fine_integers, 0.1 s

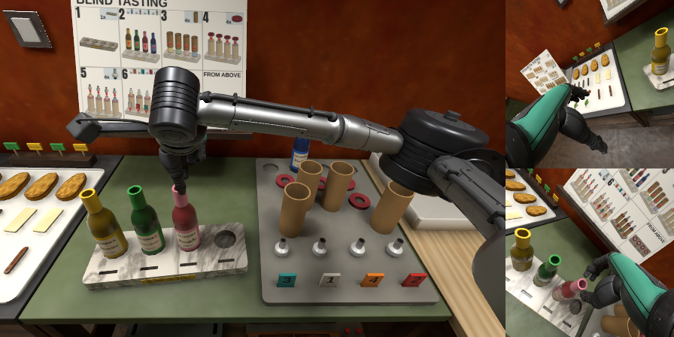R 499 -45 223, 0 0 -100, 100 -9 0, 25, tips 15 26 125, 24 66 126, 6 66 126, -10 43 56, -22 42 51. L 431 370 241, 0 0 -100, -100 0 0, 96, tips 15 12 123, 21 -106 124, 4 -106 125, -13 -107 122, -28 -104 102. Base. Head -22 33. Camera 126 -32 536, 72 -31 -62, -37 -93 4
49856,-4491,22337,23200,21172,72,2534,1476,2586,12452,2441,6609,12592,587,6631,12551,-1016,4329,5623,-2226,4201,5127,43092,36966,24120,22201,-22216,8,9600,1506,1200,12308,2110,-10567,12423,399,-10621,12530,-1254,-10690,12154,-2814,-10437,10222,0,0,0,-3763,5802

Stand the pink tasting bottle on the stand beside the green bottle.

50396,-7801,25303,23292,21071,69,4445,1476,1698,12452,2439,7770,12493,587,7631,12551,-1016,4229,6023,-2226,4101,5527,43079,36926,24169,22207,-22221,8,9600,1505,1199,12309,2110,-10567,12423,399,-10621,12530,-1255,-10690,12154,-2815,-10437,10222,5,1,0,-3736,5777
